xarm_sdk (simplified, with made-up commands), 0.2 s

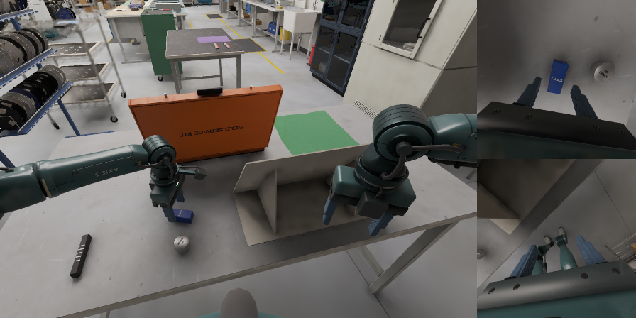R 360 -218 191, 0 -1 -100, -29 -96 1, 75. L 501 180 50, 1 0 -100, -99 14 -1, 59. Base. Head 0 40. Camera 114 0 561, 77 0 -64, 0 -100 0
right.set_servo_cartesian([359.5, -218.3, 191.4, 179.6, 0.1, -16.7])
right.set_gripper_position(582)
left.set_servo_cartesian([500.9, 180.4, 50.1, -179.3, 0.1, -98.1])
left.set_gripper_position(457)
base.move(0.0, 0.0, 0.0)
head.move(0.1, 40.1)

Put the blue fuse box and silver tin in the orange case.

right.set_servo_cartesian([359.4, -218.1, 191.2, 179.6, 0.1, -16.7])
left.set_servo_cartesian([499.2, 179.4, 29.4, -179.5, 0.0, -98.0])
left.set_gripper_position(426)
base.move(-0.1, -0.1, 0.0)
head.move(0.0, 40.1)
